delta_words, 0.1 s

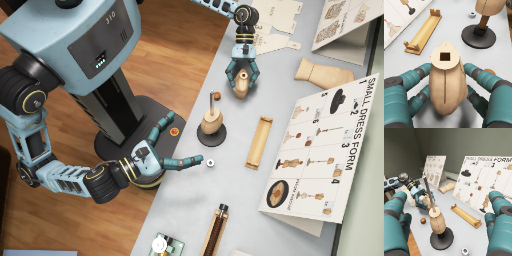R -61 695 265, 84 12 54, 52 13 -84, 112, tips 19 -66 131, 19 66 131, -19 66 131, -19 -66 131. L 122 899 545, -7 59 -80, -100 1 9, 40, tips 19 28 131, 19 -28 131, -19 -29 131, -19 29 131. Base. Camera 961, -5 92 39, 100 6 0

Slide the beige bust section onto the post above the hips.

R right 0 L up 5 close 15t500490498i500517495m500516495r500483495 B500500500
